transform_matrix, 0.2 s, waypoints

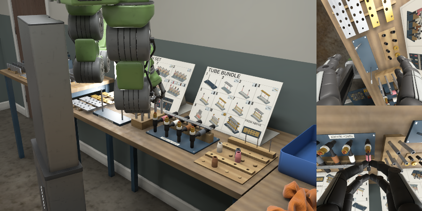R 403 254 1026, 34 13 -93, -29 96 3, 0, tips 18 -8 146, 18 8 147, -18 7 146, -18 -7 146. L 301 589 1068, 0 0 -100, 100 -9 0, 126, tips 18 74 147, 18 -74 147, -18 -74 147, -18 74 147. Base. Camera -263 -995 1529, 44 82 -35, 88 -48 0
right matrix: -0.896 -0.287 0.338 0.403 -0.259 0.957 0.127 0.254 -0.360 0.026 -0.933 1.026; gripper: 0.000; thumb: 0.018 -0.008 0.146; index: 0.018 0.008 0.147; middle: -0.018 0.007 0.146; ring: -0.018 -0.007 0.146
left matrix: 0.090 0.996 -0.001 0.301 0.996 -0.090 0.001 0.589 0.001 -0.001 -1.000 1.068; gripper: 0.126; thumb: 0.018 0.074 0.147; index: 0.018 -0.074 0.147; middle: -0.018 -0.074 0.147; ring: -0.018 0.074 0.147
base: 0.000 0.000 0.000

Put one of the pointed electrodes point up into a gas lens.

right matrix: -0.897 -0.287 0.337 0.404 -0.258 0.957 0.130 0.254 -0.360 0.029 -0.932 1.007; thumb: 0.018 -0.006 0.145; index: 0.018 0.005 0.146; middle: -0.018 0.005 0.145; ring: -0.018 -0.005 0.145
